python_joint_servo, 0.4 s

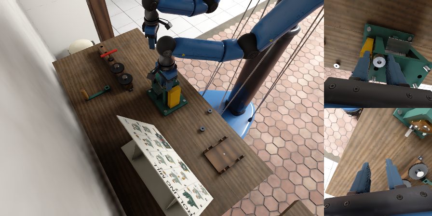R joints 0 13 98 0 -111 38, 510 -215 190, 0 1 -100, 61 79 1, 34. L joints -19 26 76 0 -102 -150, 561 48 173, 0 0 -100, 19 -98 0, 35. Torso joints 833. Base. Camera 806 558 880, -21 -49 -85, -91 42 -1
right.servo_j([0.003, 0.234, 1.707, 0.007, -1.939, 0.660])
right.gripper.move(0.034)
left.servo_j([-0.336, 0.448, 1.334, 0.000, -1.782, -2.619])
left.gripper.move(0.035)
torso.move(0.833)
base.move(0.000, 0.000, 0.000)

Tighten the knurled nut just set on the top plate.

right.servo_j([0.002, 0.234, 1.707, 0.007, -1.939, 0.661])
left.servo_j([-0.335, 0.449, 1.334, 0.001, -1.783, -2.088])
base.move(0.000, 0.000, -0.001)
